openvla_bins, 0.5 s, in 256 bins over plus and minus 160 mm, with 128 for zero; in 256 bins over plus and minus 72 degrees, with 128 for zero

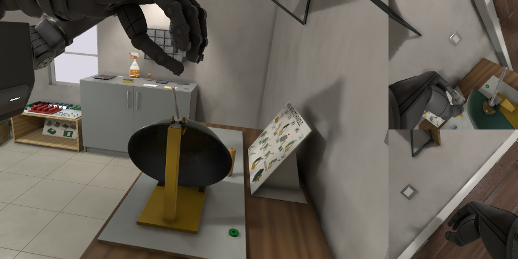R -10 -72 292, 56 81 18, 82 -50 -30, 10, tips 13 28 104, 17 51 106, 3 51 105, -10 51 102, -23 53 92. L -26 -201 724, -9 91 41, -98 -16 14, 11, tips 13 -22 105, 13 -52 106, 6 -38 53, -8 -36 47, -18 -35 43. Base. Camera 538, 8 -94 -33

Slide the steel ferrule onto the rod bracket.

128 129 127 128 128 128 32 128 128 128 128 128 128 128 128 128 128 128 128 128 128 128 117 176 54 151 126 122 0 129 126 128 128 128 128 128 129 130 128 128 129 128 129 129 128 128 128
